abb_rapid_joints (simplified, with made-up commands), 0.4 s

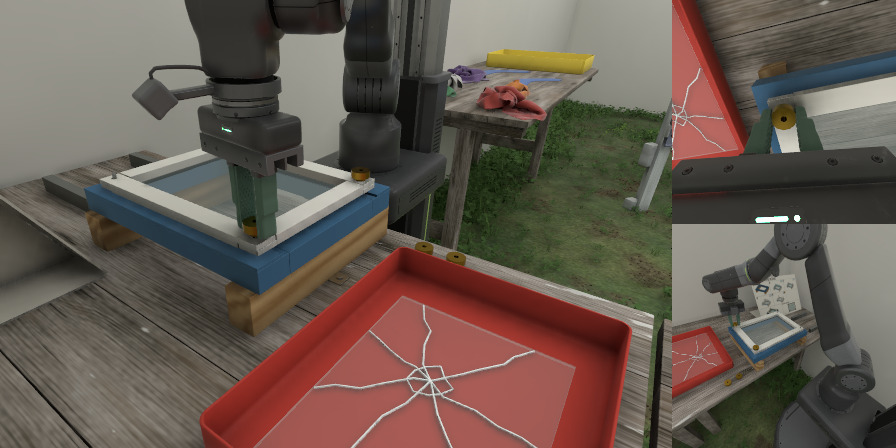R joints -25 43 68 0 69 33, 613 185 121, 0 0 -100, -14 -99 0, 25. Torso joints 413. Base. Camera 905 496 336, -73 -51 -46, -58 82 1
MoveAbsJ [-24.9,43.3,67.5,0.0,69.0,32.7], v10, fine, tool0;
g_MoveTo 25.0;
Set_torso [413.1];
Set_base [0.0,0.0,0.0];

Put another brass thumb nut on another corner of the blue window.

MoveAbsJ [-25.0,43.5,67.2,0.0,69.3,88.0], v10, fine, tool0;
g_MoveTo 0.0;
Set_base [0.0,0.1,0.0];
